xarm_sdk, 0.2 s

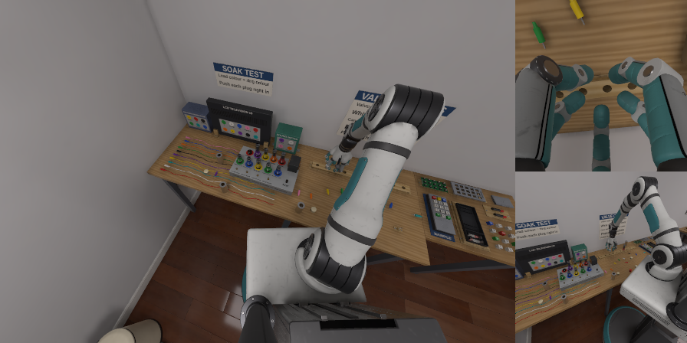R 551 -245 170, 0 0 -100, 99 13 0, 36, tips 0 -26 146, 25 -8 147, 15 21 147, -15 21 147, -25 -8 147. Base. Camera 13 184 952, 55 -1 -84, -2 -100 0
arm.set_servo_cartesian([550.9, -245.5, 170.5, -179.9, -0.1, 97.4])
arm.set_gripper_position(193)
arm.move_thumb(0.0, -25.9, 146.4)
arm.move_index(24.6, -7.8, 146.8)
arm.move_middle(15.3, 20.9, 146.8)
arm.move_ring(-15.0, 21.4, 146.8)
arm.move_little(-24.6, -7.9, 146.8)
base.move(0.0, 0.0, 0.0)

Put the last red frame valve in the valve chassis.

arm.set_servo_cartesian([547.4, -299.7, 165.2, -179.9, 0.2, 97.4])
arm.move_thumb(0.0, -26.0, 146.3)
arm.move_index(24.7, -7.8, 146.7)
arm.move_middle(14.9, 20.4, 146.7)
arm.move_ring(-15.2, 21.4, 146.7)
arm.move_little(-24.3, -7.8, 146.8)
